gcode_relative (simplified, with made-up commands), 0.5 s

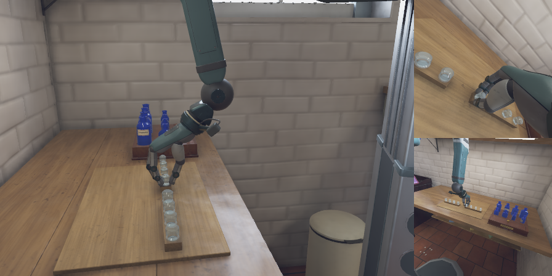R 457 145 839, 5 2 -100, 95 31 5, 10, tips 15 33 124, 24 58 126, 7 58 126. Camera 145 840 1159, 28 -92 -28, -96 -29 0

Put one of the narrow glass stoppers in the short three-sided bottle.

G91 G1 X2.6 Y-5.6 Z24.3 A0.0 B0.0 C-0.5 S0.0
